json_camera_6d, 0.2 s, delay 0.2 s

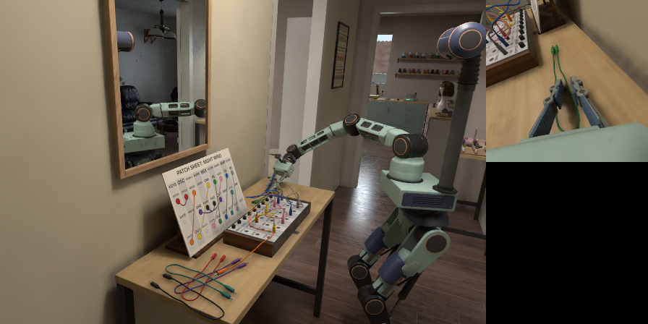R 141 145 1795, -52 71 -46, -79 -20 58, 20. Base. Camera 1450, 3 -96 -28
{"arm": {"position": [0.141, 0.145, 1.795], "rotation": [-0.325, -0.672, -0.666, -0.788, -0.198, 0.583], "gripper": 0.020}, "base": [0.000, 0.000, 0.000]}

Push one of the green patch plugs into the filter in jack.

{"arm": {"position": [0.130, 0.149, 1.777], "rotation": [-0.329, -0.666, -0.669, -0.787, -0.198, 0.585], "gripper": 0.020}, "base": [0.000, 0.000, 0.000]}
